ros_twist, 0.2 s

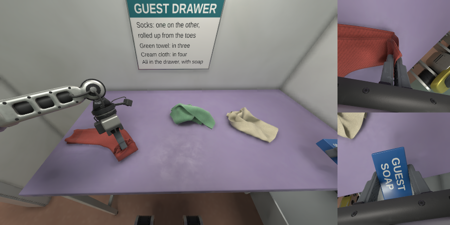R 289 -527 922, 20 0 -98, -2 -100 -1, 51. L 346 168 877, -36 -28 -89, -70 -55 45, 4. Base. Head 0 43. Camera 123 0 1247, 73 0 -68, 0 -100 0

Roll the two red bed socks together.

right_twist: {linear: {x: -0.036, y: -0.117, z: -0.079}, angular: {x: -0.01, y: 0.00, z: 0.11}}
right_gripper: {position: 0.041}
left_twist: {linear: {x: 0.033, y: 0.032, z: -0.031}, angular: {x: -0.18, y: 0.24, z: 0.01}}
left_gripper: {position: 0.003}
cmd_vel: {linear: {x: 0.000, y: 0.000}, angular: {z: 0.00}}
head: {pan: 0.00, tilt: 0.00}
